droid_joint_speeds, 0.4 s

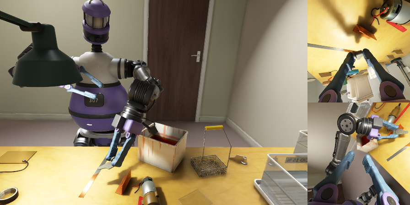R joints 89 -1 -61 46 -68 63 -155, 626 145 237, 5 89 -46, 28 -45 -85, 24. L joints 79 15 -43 34 64 -77 133, 761 224 70, 38 -35 -86, 81 58 12, 22. Torso joints 47. Camera 1204 307 386, -95 5 -31, 4 100 4

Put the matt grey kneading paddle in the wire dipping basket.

[0.01, 0.06, -0.05, 0.15, -0.09, -0.07, -0.01, 0.76, -0.30, 0.39, 0.34, 0.77, 0.50, -0.10, -0.92, 1.00, 0.001]
